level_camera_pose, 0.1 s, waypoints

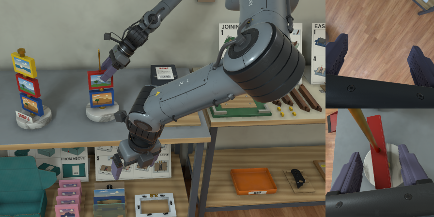R -211 761 1325, -65 74 -17, -26 0 97, 56. L -53 710 741, -18 94 29, 85 0 52, 94. Base. Camera 953, 2 57 82, 100 -4 0
R447690581435574483474500597056 L487677435482594529585500552094 B500500500

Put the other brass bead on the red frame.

R448689581434573482474500597056
